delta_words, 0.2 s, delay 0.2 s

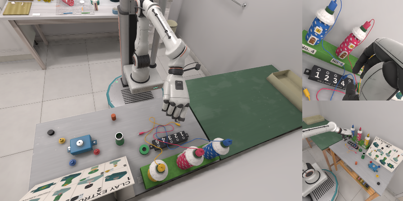R 183 554 315, -2 97 -24, 8 -24 -97, 14, tips 24 41 154, 24 92 156, 9 62 106, -14 57 94, -31 55 85. Base. Camera 698, 11 81 57, 99 -13 0

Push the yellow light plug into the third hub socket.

R right 14 down 32 away 24 tipaway 3 cw 10 tipright 13 close 1t500500500i500500500m500500500r500500500l500500500 B500500500
